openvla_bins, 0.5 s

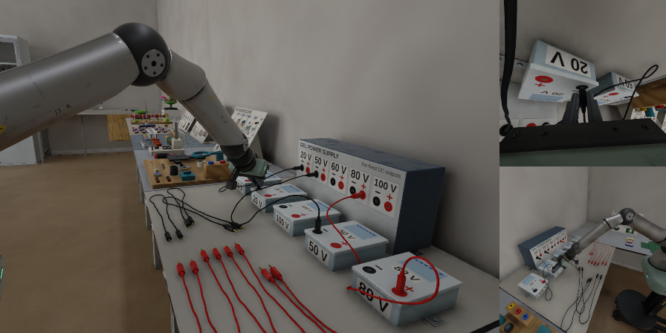R 27 51 989, 31 50 81, -89 -13 43, 13. Base. Camera 375, 3 -97 -25

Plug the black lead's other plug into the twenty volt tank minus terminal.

127 138 129 126 128 129 0 128 128 128
